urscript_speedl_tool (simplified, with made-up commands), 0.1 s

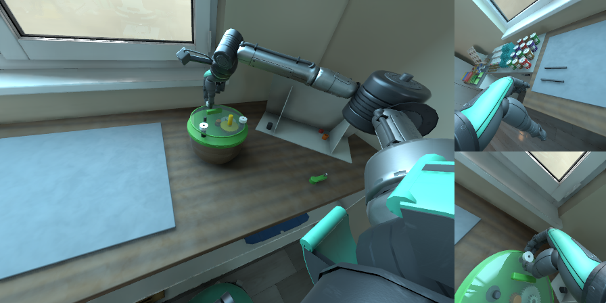R -29 290 535, -2 100 2, -25 -3 97, 18, tips 15 30 124, 24 62 125, 7 63 125, -10 41 57, -21 41 52. L -524 235 -80, 0 100 0, 90 0 -43, 96, tips 15 12 123, 21 -106 124, 4 -106 125, -13 -107 122, -28 -104 102. Base. Head -35 35. Camera 447, 8 70 71, 99 -12 0

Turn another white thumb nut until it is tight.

right: speedl(in_tool([0.003, 0.014, 0.001, -0.04, -0.06, 1.97]), a=5)
right: rq_move(248)
right: set_thumb([0.000, 0.000, 0.000])
right: set_index([0.000, 0.000, 0.000])
right: set_middle([0.000, 0.000, 0.000])
right: set_ring([0.000, 0.000, 0.000])
right: set_little([0.000, 0.000, 0.000])
left: speedl(in_tool([0.000, 0.000, 0.000, 0.00, 0.00, 0.00]), a=5)
left: rq_move(0)
left: set_thumb([0.000, 0.000, 0.000])
left: set_index([0.000, 0.000, 0.000])
left: set_middle([0.000, 0.000, 0.000])
left: set_ring([0.000, 0.000, 0.000])
left: set_little([0.000, 0.000, 0.000])
set_base([0.000, 0.000, 0.00])
set_head([0.00, 0.00])
